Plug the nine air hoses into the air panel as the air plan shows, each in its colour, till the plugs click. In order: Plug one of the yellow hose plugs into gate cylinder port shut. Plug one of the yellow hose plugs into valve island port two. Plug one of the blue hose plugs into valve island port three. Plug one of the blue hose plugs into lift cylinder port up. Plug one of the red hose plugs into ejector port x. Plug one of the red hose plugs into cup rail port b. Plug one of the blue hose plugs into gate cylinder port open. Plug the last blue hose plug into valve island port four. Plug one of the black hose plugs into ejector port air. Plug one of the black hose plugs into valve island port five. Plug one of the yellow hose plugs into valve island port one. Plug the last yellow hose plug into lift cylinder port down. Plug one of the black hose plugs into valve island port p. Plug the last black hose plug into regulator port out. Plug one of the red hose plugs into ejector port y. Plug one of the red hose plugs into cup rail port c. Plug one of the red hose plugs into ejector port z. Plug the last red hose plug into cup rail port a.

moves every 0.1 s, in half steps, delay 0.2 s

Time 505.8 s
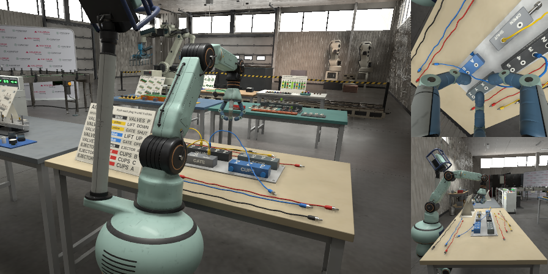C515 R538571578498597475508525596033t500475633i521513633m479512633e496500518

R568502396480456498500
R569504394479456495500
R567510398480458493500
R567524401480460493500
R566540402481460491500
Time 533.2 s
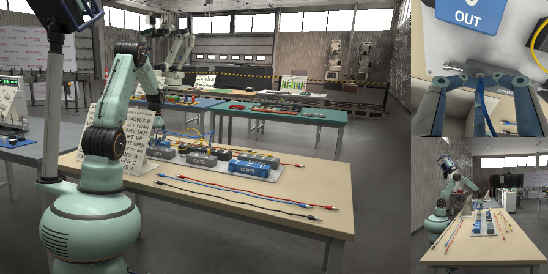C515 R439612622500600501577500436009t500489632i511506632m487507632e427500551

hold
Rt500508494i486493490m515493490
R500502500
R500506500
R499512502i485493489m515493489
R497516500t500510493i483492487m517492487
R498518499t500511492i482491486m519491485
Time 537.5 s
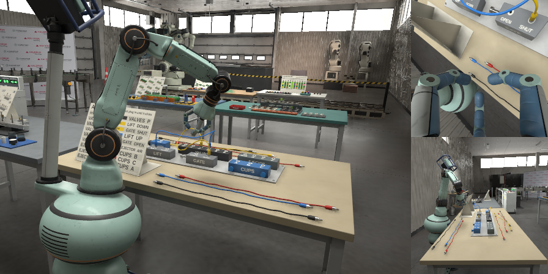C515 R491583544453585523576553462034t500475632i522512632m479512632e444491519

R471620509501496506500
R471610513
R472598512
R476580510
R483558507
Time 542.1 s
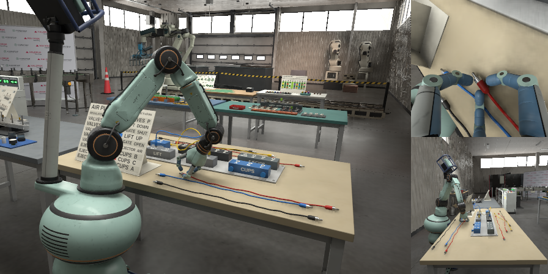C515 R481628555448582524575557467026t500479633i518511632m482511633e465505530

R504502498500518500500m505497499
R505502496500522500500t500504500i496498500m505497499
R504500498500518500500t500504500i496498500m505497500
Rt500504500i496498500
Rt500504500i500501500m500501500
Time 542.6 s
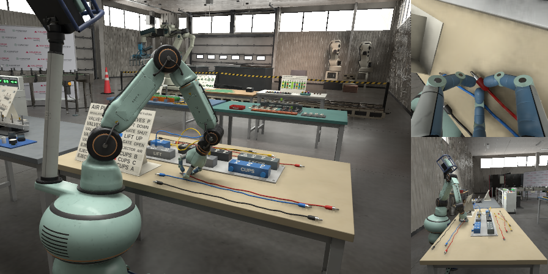C515 R482628555452582531569557455014t500486633i514508633m487507633e465504528

Rt500504500i500501499
Rt500504500
Rt500505500
Rt500505500
Rt500501499i497498499m504498498
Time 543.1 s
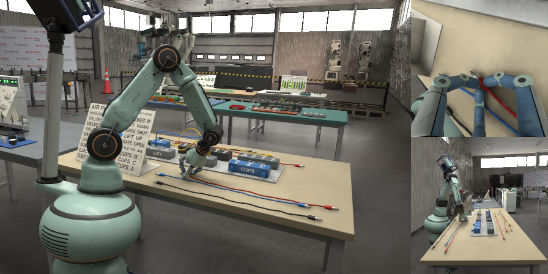C515 R482628555452582531568557455011t500492633i514508633m487508633e465504528

Rt500502498i495497497m506496496
hold
Rt500502498i494497496m506497496
Ri493497496m507498496
Ri492497496m508498496
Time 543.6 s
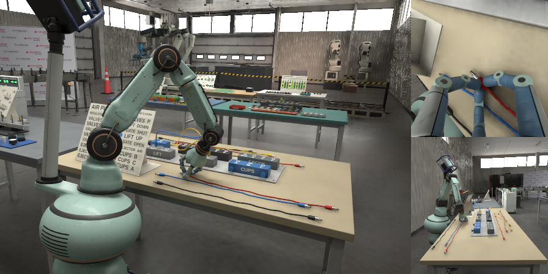C515 R482628555452582531568557455008t500494631i514507632m487506633e465504528

Rt500502499i492497495m509498495
hold
R503494507t500501500i491497495
R508488516
R514490522
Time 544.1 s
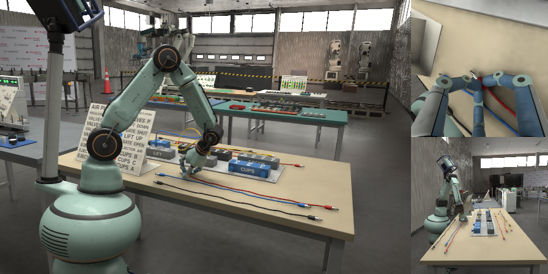C515 R482627556452582531568557455007t500495630i514506633m487505633e465504528

R516496526i491498494
R514506525t500500501m510499494
R510514520
R506512512
Rt500501499i492497495m508498495
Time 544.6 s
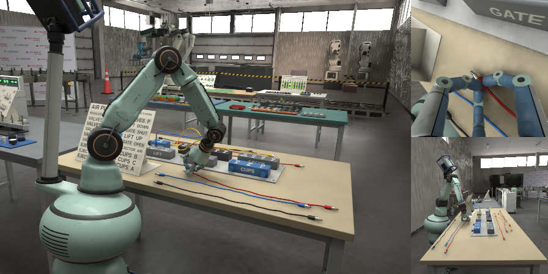C515 R486627562452582531568557455007t500495630i514506632m487505633e466506531

R502504501501502498500
Ri493498496
R500502500t500499500i495500498m506501497
R499502502t500499501i496501499m505501498
Ri498500499m502500499
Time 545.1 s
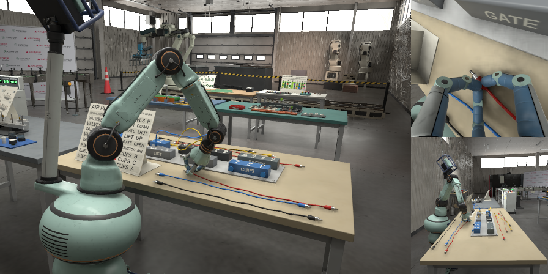C515 R486628562453582532568557455006t500495629i514505632m487504632e466506531

R500500500t500499500i501500500m499500500
Rt500497500i503501500m497502500
R500500500t500495500i504503500m495503500
R505490496t500484502i510507501m490507501
R511478491t500484502i506506501m494506501
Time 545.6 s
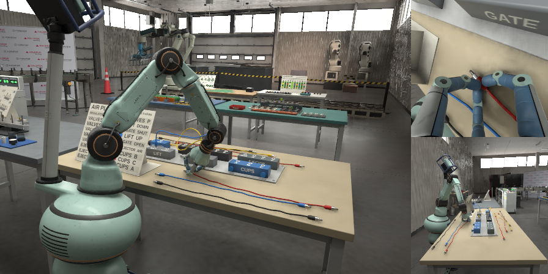C515 R486628562453582532568557455011t500492630i516506632m485505632e466506531

R515474489t500488502m496505501
R515476489t500495501i500502500m499503500
R509486494t500498501
hold
Rm500501500
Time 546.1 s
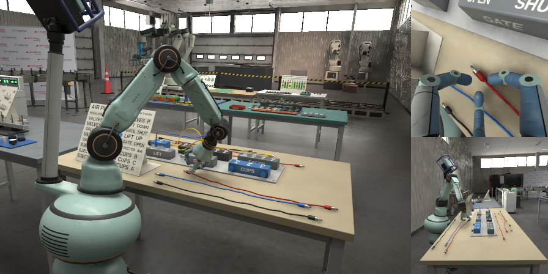C515 R490622560453582532568557455032t500476632i521512632m479511632e465504528

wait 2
Rt500501500i499500500m501500500
R498504503t500503498i496498498m504498498
R495506504500502500500t500501500i499500500m501500500
R494506505500504500500t500502499i497498499m503498499
R494506505500504500500t500501501i499499501m501499501
R493506503499504502500t500501500i499499500m501499500
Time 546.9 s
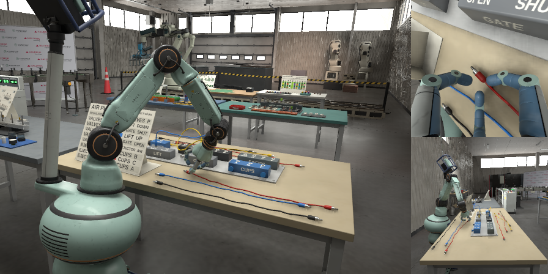C515 R489623561453582533568557454029t500477632i519511632m481511632e465504529

R493506503i500500501m500500501
R495506504500504500500
R495506504
R494506505500504500500
R494506505
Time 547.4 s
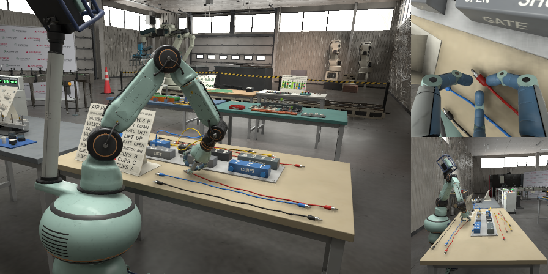C515 R487625562454582534566557451027t500478632i518511633m481511633e465504529

R495506504500504500500
R495508504
R496510502
R500510500
R500510500
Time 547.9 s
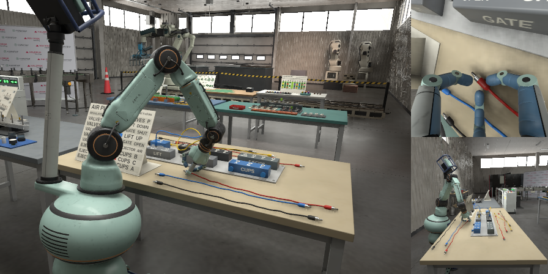C515 R486627563454582535565557450027t500478632i518511633m481511633e465505530

R500510500
R500512500
R500500500
hold
hold
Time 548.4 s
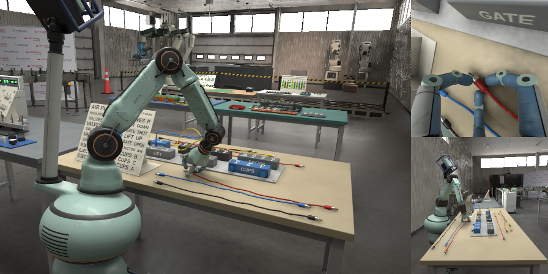C515 R486628563455582535565557450026t500478632i518510632m482510632e466506530

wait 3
Rt500503500i497499500m503498500
R503500500t500504500i496498500m504498500
Rt500504500i496498500m504498500
R503500500t500504500i496498500m504498500
Rt500503500i496498500m504498500
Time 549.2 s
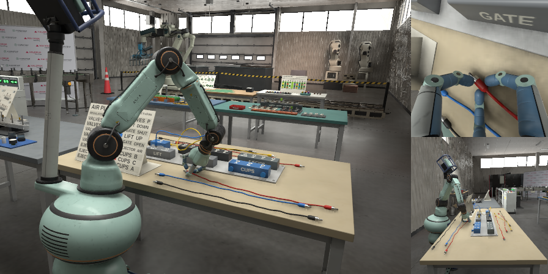C515 R486628563454582535565557450019t500482632i515509632m485509633e466506530

Rt500503501i496498500m504498500
Rt500504501i500500499m500500499
Rt500504500i500501499m500501499
Rt500500499i498499499m502499499
Rt500501498i495497498m506497498
Rt500502498i493496497m507496497
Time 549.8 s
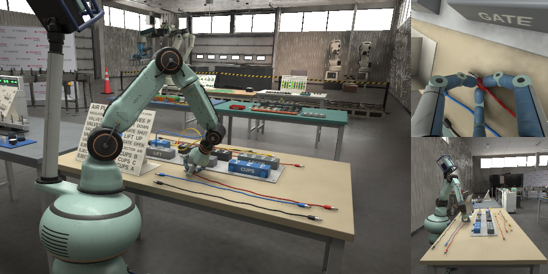C515 R486628563454582535565557450014t500487633i514508633m486508633e466506530

Ri493497496m507497496
Rt500502498i492497495m507497495
Rt500502499m508497495
R504488498t500502499i491497494m509497494
R506474495
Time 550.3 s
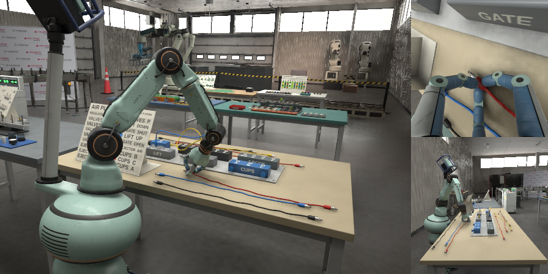C515 R486628563454582535565557450011t500489630i513505633m487505633e466506530

R511454491
R515436489m510498494
R519416484
R524402480i490498494
R527394480497498498500t500500501
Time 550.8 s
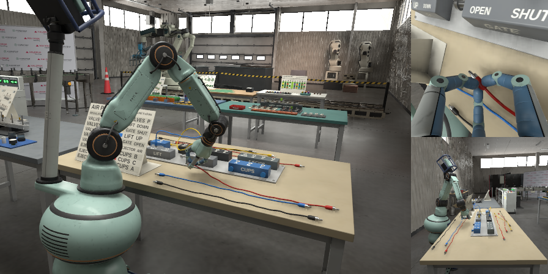C515 R490614560455582535565557450010t500489630i513505633m487505633e459500526

R526390482491498491500
R523388489486496482500m510499494
R520388500482494477500
R509398529480494473500
R498412560478494469500
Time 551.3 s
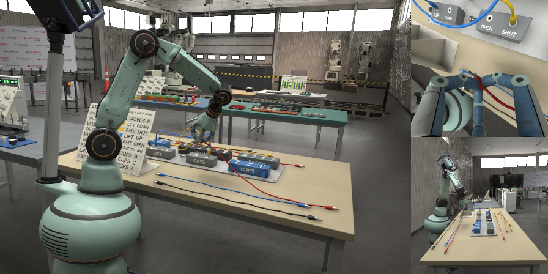C515 R497584556465590526572544447010t500490630i513505633m487505633e443491521

R484438587476492468500
R473466602478492469500i490499494
R470486609482494470500
R467496607484494474500
R469500594488496479500
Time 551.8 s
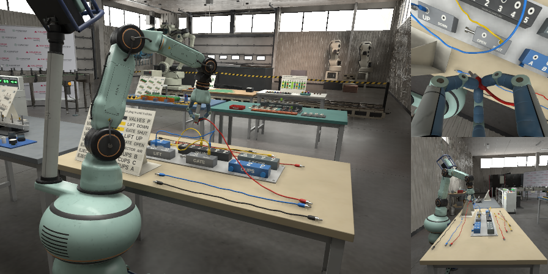C515 R493570579492600505584509446010t500490630i513505633m487505633e431488523

R478500575492498484500
R487500545497498490500t500499501
Ri489499493
R500500500
hold
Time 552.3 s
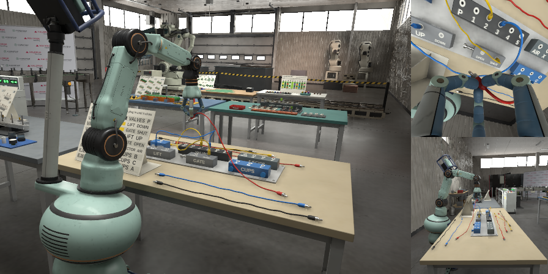C515 R488570595505600497585495448010t500489630i513505633m487505633e432490530

Rm511499493
hold
hold
B500498500
B500494500
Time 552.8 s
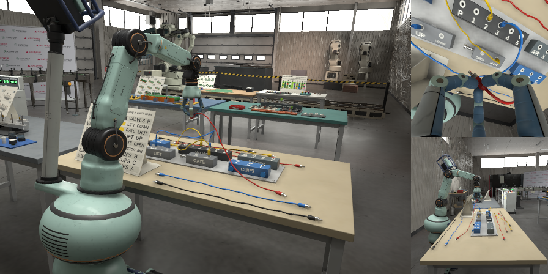C515 R488570595504600498585495448011t500489631i513506633m487505633e432490530

B500491500
B500488500
Rt500499501 B500485500
B500481500
B500479500
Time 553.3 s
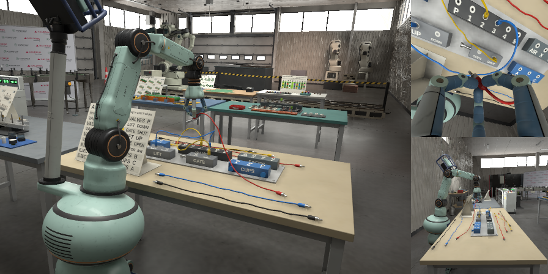C515 R493570593505600498585495448011t500489631i513505633m487505633e437490527

B500477500
B500474500
B500472501
B500469501
B500467500
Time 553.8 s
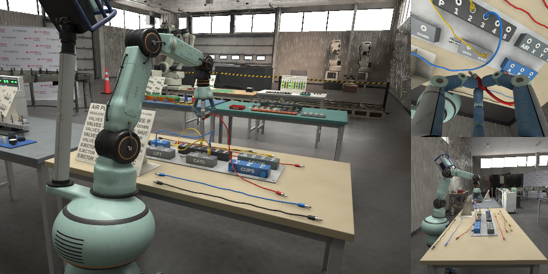C515 R505570587504600498585495448011t500488631i513505633m487505633e449490522

B500465500
Rm511500493 B500465500
B500463500
B500462500
B500462501
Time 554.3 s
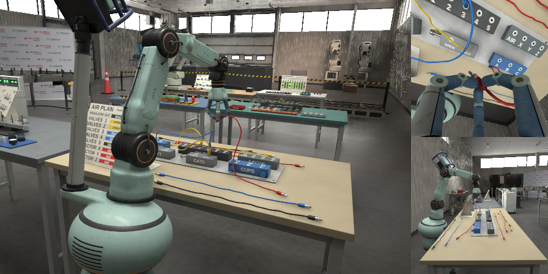C515 R522570579504600498585495448011t500488631i513505633m487506633e467490514

B500461501
B500461500
B499461500
B499462500
R497500500 B500462500
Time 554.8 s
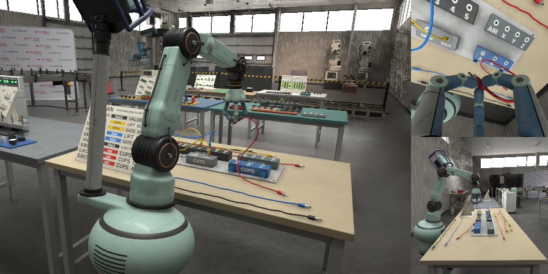C515 R542570570504600498586495448011t500488631i513505633m487507633e486490505

B500464500
Rm510497493 B500464500
Ri488500493 B500465501
Rm510496494 B500468501
B500470500
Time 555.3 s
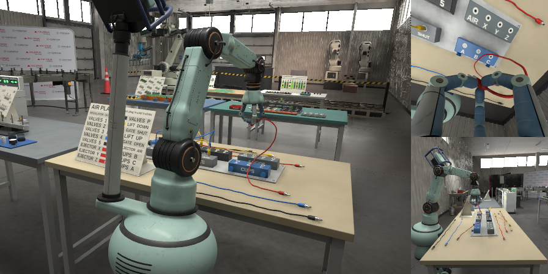C515 R560570562504600498586495449011t500488631i513505633m487508633e504490496

Ri488501494 B500472500
B500474500
Rt500501500 B500477500
Rm510496493 B500480500
B500482500
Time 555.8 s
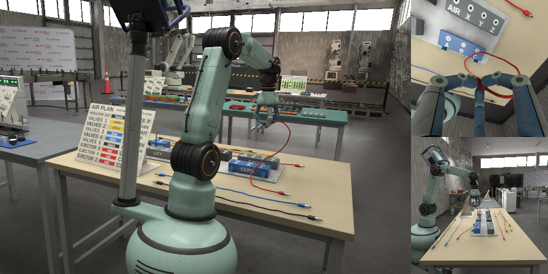C515 R573570555504600498586495449011t500488631i513505633m487508633e517490490

Rm510495493 B500485500
B500488500
Ri489501494 B500491500
B500495500
hold
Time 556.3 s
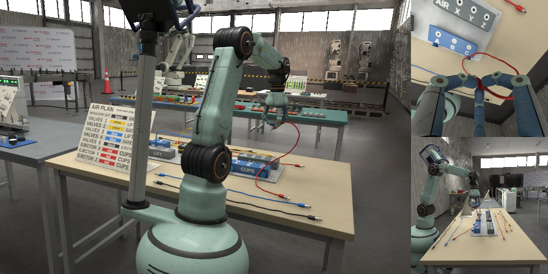C515 R580570552504600498586495449011t500488632i513505633m487507633e524490487

hold
Rm510495493
hold
hold
hold
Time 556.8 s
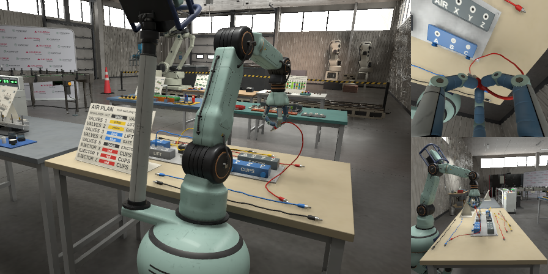C515 R580570552504600498586495449011t500488632i513505633m487507633e525490487

hold
R492500529495500494500
R482500559489498485500
R472502586486494475500
R468502598482494467500
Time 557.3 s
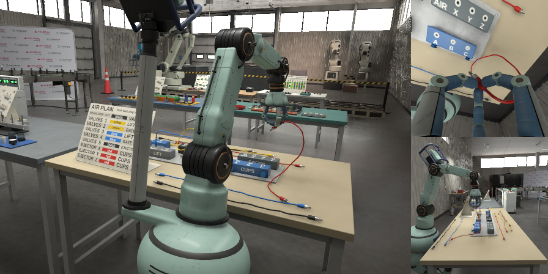C515 R579570558510599494586488449011t500488631i512506633m486506633e525492491

R464508607479492460500m511498493
R463520609479492458500
R466542599479492458500i492497495
R471566588481492459500m512500494
R480588562486494468500i492496495
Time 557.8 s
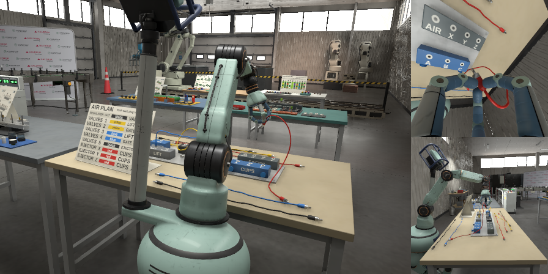C515 R570574585544587477578450461011t500488631i511508633m486504633e523506516

R487602538491494479500m512501494
R495600516494496488500i492495494
R499584504
R503566500
R503544500
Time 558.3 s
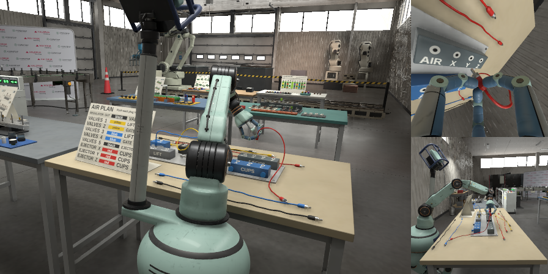C515 R568598595560575472568434469011t500488631i512508633m487504633e520522532

R501524498m511501494
Rm511502494
hold
hold
hold
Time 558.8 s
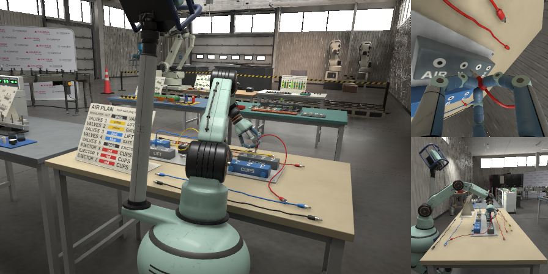C515 R568605595560575472569434469011t500488631i513507633m487505633e520524533

hold
hold
R497500500
R496504502496500502500m509497494
R492508504492500504500
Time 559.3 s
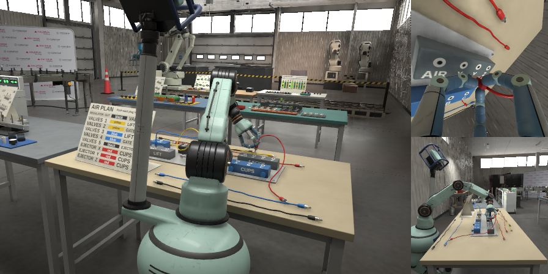C515 R568605595560575472569434469011t500488631i514504633m489509633e520524533

R491510506489500505500i489500493m508496494
R489510505489500505500
R489510505488500506500m508495494
R492510504489500505500i488501494
R495506504493500503500
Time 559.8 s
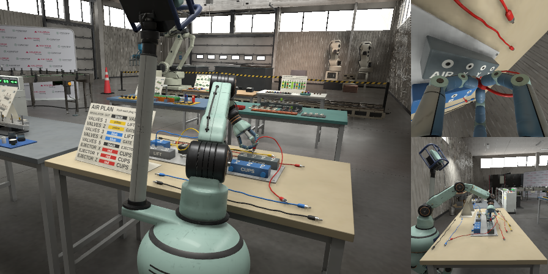C515 R565607596556575465572435475011t500488631i514504633m489508633e520530537

Rm508495494
Ri488502494
hold
Ri489502494
Rt500501499m509495494
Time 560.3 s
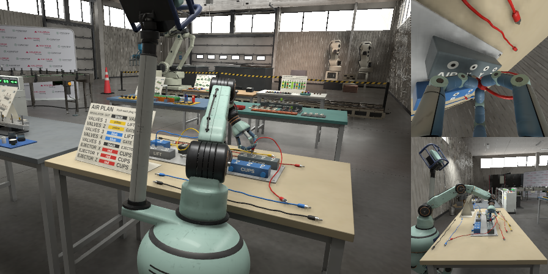C515 R564608596555575463573435477011t500488632i513505633m487507633e520532538

hold
hold
hold
hold
hold
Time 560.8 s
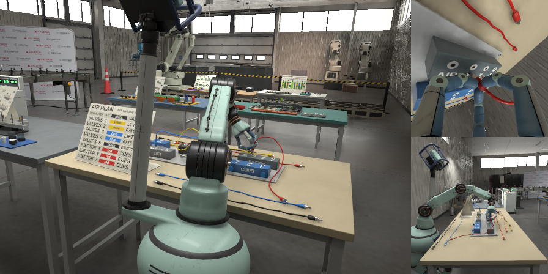C515 R564608596555575463573435477011t500489631i512506633m486506633e520532538

Ri491499494
Rt500500501m511498493
Ri491498494
hold
hold
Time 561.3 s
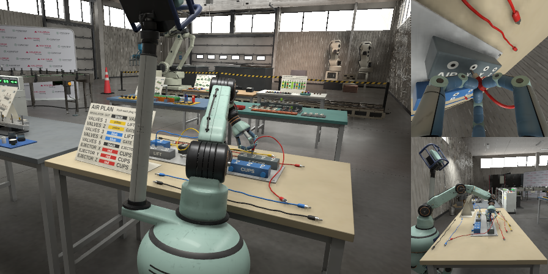C515 R564608596555575463573435477011t500489631i512507633m486505633e520532538

Ri491497494m511499493
hold
hold
Rm511500494
hold
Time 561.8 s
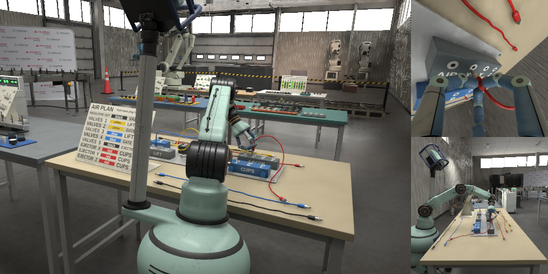C515 R564608596555575463573435477011t500488631i512507633m486505633e520532538

hold
Ri492496494m512500494
R503500500506498499500
R506502499511498495500
R504500498512498494500
